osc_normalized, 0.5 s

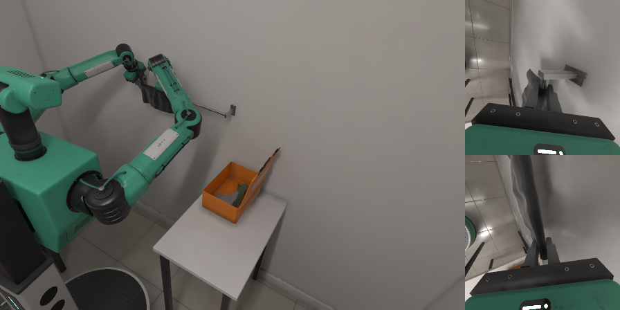R 770 -21 415, 42 -4 -91, 90 -9 42, 16. L 791 179 412, 42 -4 -91, 90 -10 43, 17. Base. Camera -322 -751 1063, 75 25 -61, 39 -92 10

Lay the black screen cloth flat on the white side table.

[-0.017, 0.002, 0.031, 0.001, -0.004, 0.000, 0.75, -0.011, 0.000, 0.031, 0.000, 0.000, 0.000, 0.74, 0.000, 0.000, 0.000]
